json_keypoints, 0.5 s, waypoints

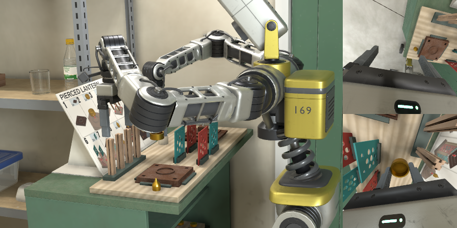R 450 -74 956, 0 0 -100, 88 47 0, 47. L 370 310 1079, 0 0 -100, 1 -100 0, 110. Base. Camera -365 1546 1440, 41 -88 -23, -91 -42 -4
{"right": {"points": [449.4, -73.5, 1076.0, 420.4, -89.4, 955.9, 479.4, -57.8, 956.1]}, "left": {"points": [370.1, 310.5, 1199.2, 370.6, 245.4, 1079.3, 369.8, 375.4, 1079.2]}, "base": [0.0, 0.0, 0.000]}

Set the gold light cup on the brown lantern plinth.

{"right": {"points": [363.6, 63.0, 1081.7, 337.1, 53.3, 961.6, 390.5, 73.2, 961.7]}, "left": {"points": [369.9, 310.6, 1199.5, 370.5, 245.4, 1079.6, 369.7, 375.4, 1079.4]}, "base": [-0.1, 0.0, 0.000]}
